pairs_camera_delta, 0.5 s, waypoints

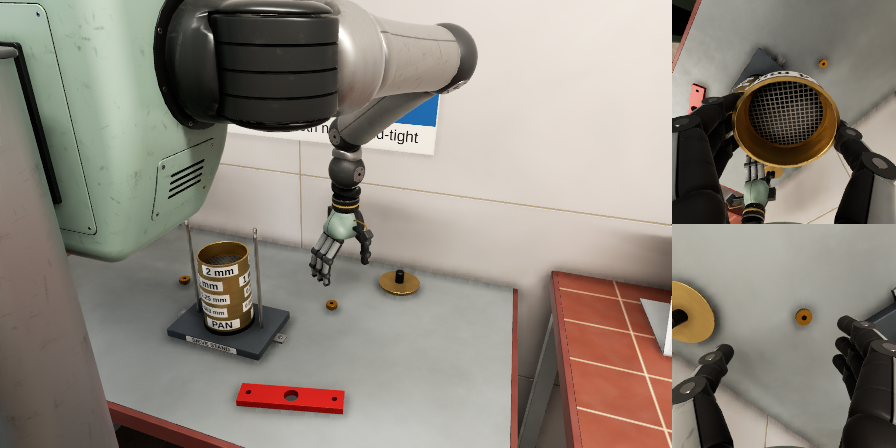R 17 98 1060, -2 90 43, -81 24 -54, 109, tips 0 -64 145, 23 62 147, 0 63 147, -23 62 147. L -309 -97 930, -3 90 44, -26 -43 87, 96, tips 0 59 145, 23 -50 147, 0 -55 146, -23 -50 147. Base. Camera 650, 1 -90 -43

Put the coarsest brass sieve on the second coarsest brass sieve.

R: position x=+1 y=+1 z=-1 grip=-1 thumb thumb_x=+0 thumb_y=+0 thumb_z=+0 index index_x=+0 index_y=+0 index_z=+0 middle middle_x=+0 middle_y=+0 middle_z=+0 ring ring_x=+0 ring_y=+0 ring_z=+0 | L: position x=+78 y=+43 z=-46 rotation rx=+0.2 ry=+0.3 rz=-0.6 grip=-15 thumb thumb_x=+0 thumb_y=-30 thumb_z=-1 index index_x=+0 index_y=+16 index_z=-1 middle middle_x=+0 middle_y=+20 middle_z=+0 ring ring_x=+0 ring_y=+16 ring_z=-1 | base forward=+0 left=+0 turn_left=+0.0
